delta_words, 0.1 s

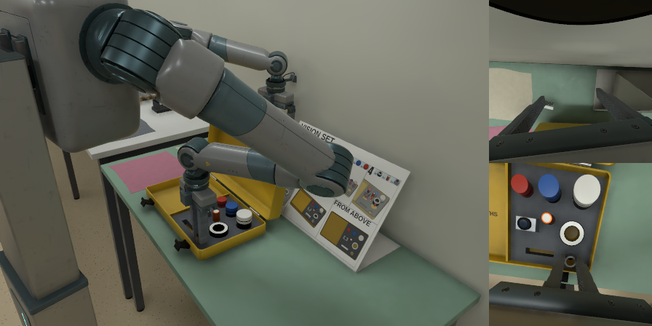R -122 696 871, 0 100 0, 56 0 -83, 27. L 108 567 1285, 0 100 0, 70 0 -71, 128. Base. Camera 743, 0 47 88, 100 -1 0

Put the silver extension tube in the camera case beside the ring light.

R down 7 tipaway 0 close 27 L right 0
